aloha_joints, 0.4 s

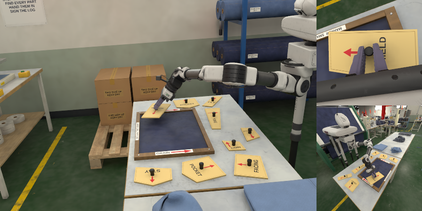R joints -27 108 101 95 112 60 -73, 888 -194 80, 64 -7 -77, -10 -99 0, 17. Torso joints 536. Base. Camera 899 1260 647, -1 -93 -36, -100 4 -7
[-0.473, 1.881, 1.771, 1.662, 1.950, 1.054, -1.276, 0.15, 0.536, 0.000, 0.000, 0.000]

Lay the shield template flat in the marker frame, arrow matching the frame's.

[-0.487, 1.909, 1.795, 1.668, 1.966, 1.231, -1.543, 0.00, 0.536, 0.000, 0.000, 0.000]
